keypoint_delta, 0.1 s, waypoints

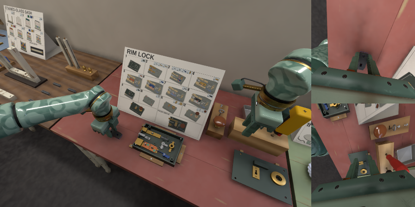R 284 382 241, -1 100 1, 41 0 91, 28. L -191 550 327, 0 100 1, 41 -1 91, 24. Base. Head 0 48. Camera 565, 0 74 67, 100 0 0

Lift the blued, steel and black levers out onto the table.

R501500500500500499501500499 L500503499490501479510500523 B500500500 E499500
